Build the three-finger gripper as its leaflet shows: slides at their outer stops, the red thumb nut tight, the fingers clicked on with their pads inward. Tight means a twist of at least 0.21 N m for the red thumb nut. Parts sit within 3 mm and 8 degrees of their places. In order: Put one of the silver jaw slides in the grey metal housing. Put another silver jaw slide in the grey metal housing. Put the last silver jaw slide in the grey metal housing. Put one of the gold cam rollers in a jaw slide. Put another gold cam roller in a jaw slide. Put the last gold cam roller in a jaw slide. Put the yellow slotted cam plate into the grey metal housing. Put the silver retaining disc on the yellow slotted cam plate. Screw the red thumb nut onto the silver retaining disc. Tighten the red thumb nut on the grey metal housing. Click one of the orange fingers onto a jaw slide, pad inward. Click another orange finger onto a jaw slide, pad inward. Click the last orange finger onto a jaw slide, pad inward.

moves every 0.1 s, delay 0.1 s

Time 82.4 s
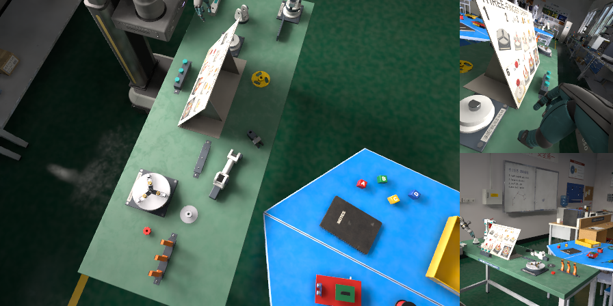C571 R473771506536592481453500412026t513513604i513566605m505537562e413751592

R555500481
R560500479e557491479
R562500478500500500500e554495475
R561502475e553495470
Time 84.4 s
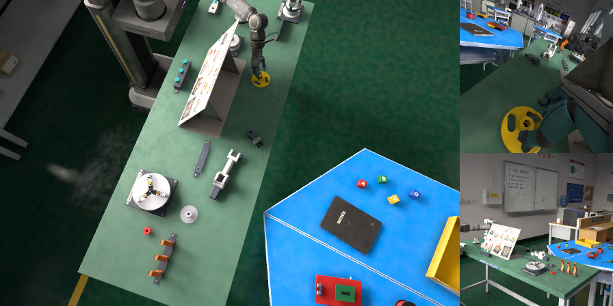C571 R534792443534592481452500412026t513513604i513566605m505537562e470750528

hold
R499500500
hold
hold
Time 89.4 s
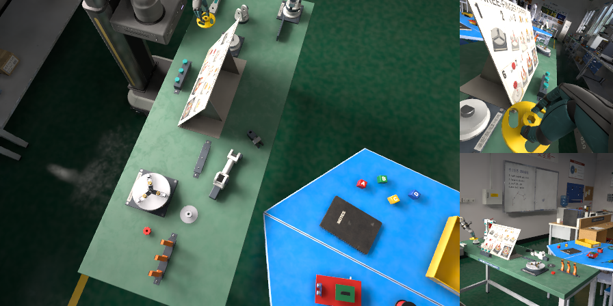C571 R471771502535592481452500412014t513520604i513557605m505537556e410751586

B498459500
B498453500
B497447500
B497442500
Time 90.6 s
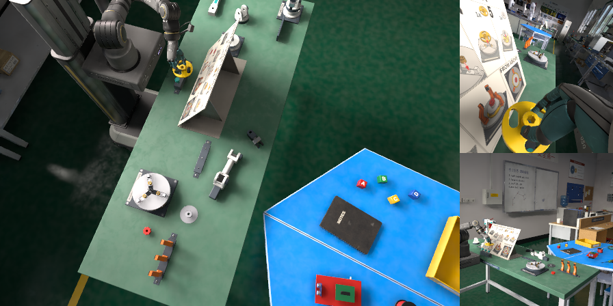C571 R446771434535592481452500412014t513520604i513557605m505537556e386751519

B497422500
B497423500
B497425500
B497427500
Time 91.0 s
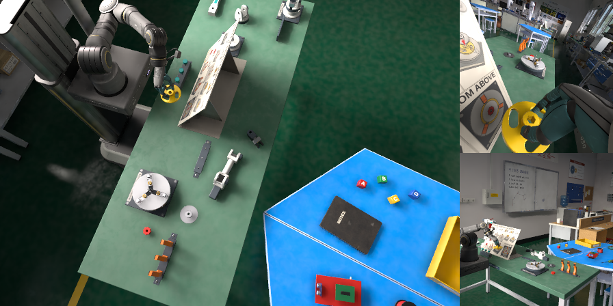C571 R435771404535592481452500412014t513520604i513557605m505537556e375751489

B497429500
B497432500
B497436500
B498440500
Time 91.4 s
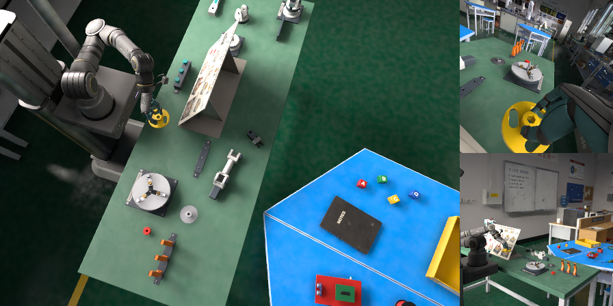C571 R425771377535592481452500412014t513520604i513557605m505537556e365751462

B498445500
B498450500
B498455500
B498461500
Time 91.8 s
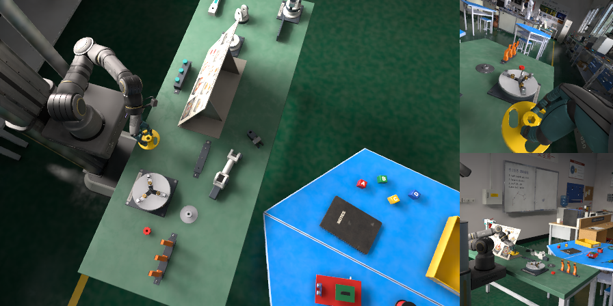C571 R417771355535592481452500412014t513520604i513557605m505537556e357751440

B498467500
B499474500
B499480500
B500487500
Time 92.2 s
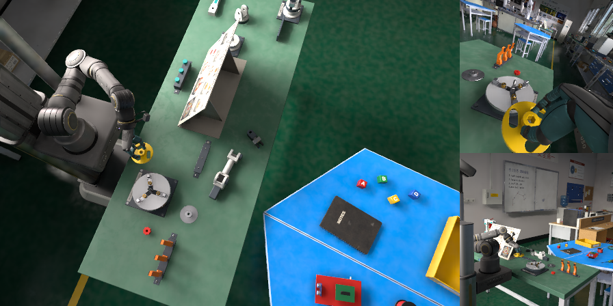C571 R412771342535592481452500412014t513520604i513557605m505537556e352751427

hold
hold
hold
hold
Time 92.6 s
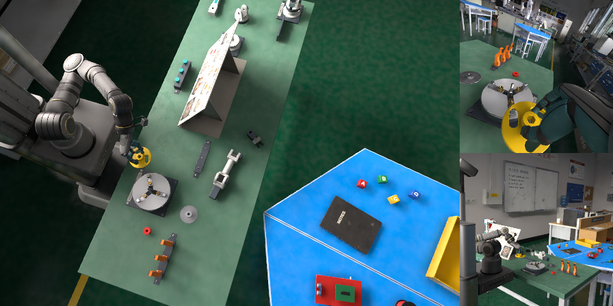C571 R411771339535592481452500412014t513520604i513557605m505537556e351751424

hold
R507499487500497500500
R514498473500494500500
R521498457500492500500
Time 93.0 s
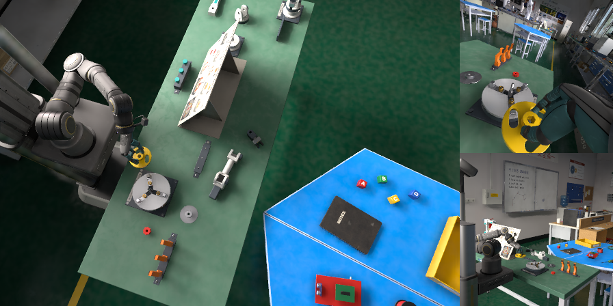C571 R412771338535592481453500412014t513520604i513557605m505537556e352750424

R523498447500492500500
R519501442500492500500t500506499i501495499e555471480
R512505443500492499500i501494499e550473476
R504510454500493499500t500507499i501493499m500500499
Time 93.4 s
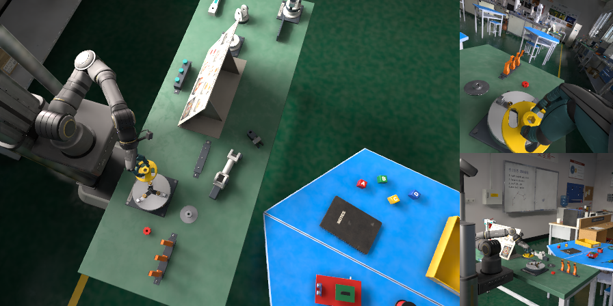C571 R419771322536592485461500408014t513520604i513557605m505537556e368741419

R499513467499494499500t500508499m500500498
R497510482i501492498
R498506491t500509499i501491498m500500498
Rt500507499i501492498
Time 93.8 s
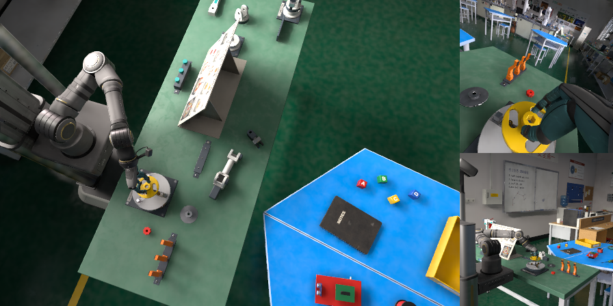C571 R420775309537592488468500405013t513521604i513557606m505537555e379735413

Rt500505499i500496499
Rt500504499m500500502
R500500500500499500500
R501502499501498499500m500500503
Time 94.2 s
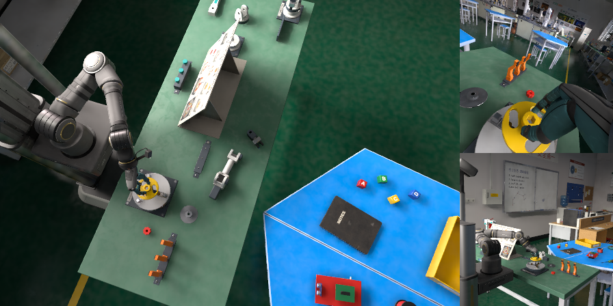C571 R420775309538592487468500405014t512520605i513557605m505537554e379735413

R501504499501497498500
R501511498501497498500
R500516499
R500519499
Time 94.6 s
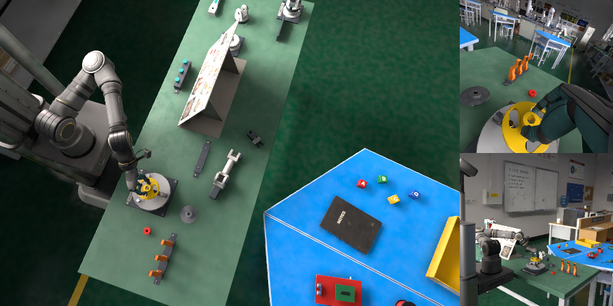C571 R420776309540591489471501404014t512520604i513557605m505537556e379733413

R500518499
R500515499
R500512499
R500510500
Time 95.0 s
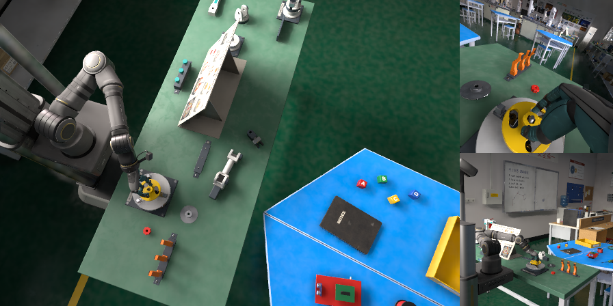C571 R420783309540591489472501404014t512520604i513557605m505537556e379734413

R500510499
R500509499
R500507499
hold
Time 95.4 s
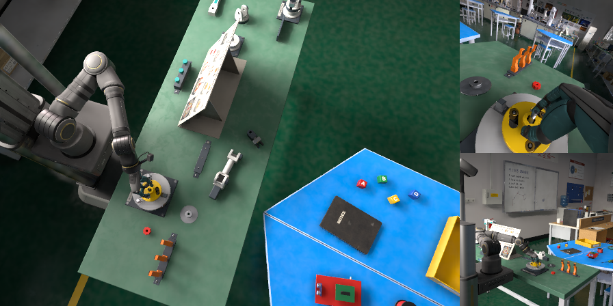C571 R420787309540591489472501404014t512520604i513557605m505537556e380734412

R500502499
hold
hold
hold
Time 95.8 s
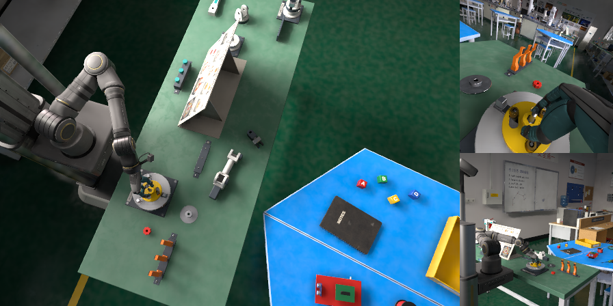C571 R420788309540591489472501404014t512520605i513557605m505537556e380734412

Rt500503500i500498500
R500501500t500501500i500500501
Rt500499500i500501500
Rt500498500i500501500
R500499499t500497500i500502499
R501496499t500496500i500503500
R501491499t500492500i500508500m500500502e500502499
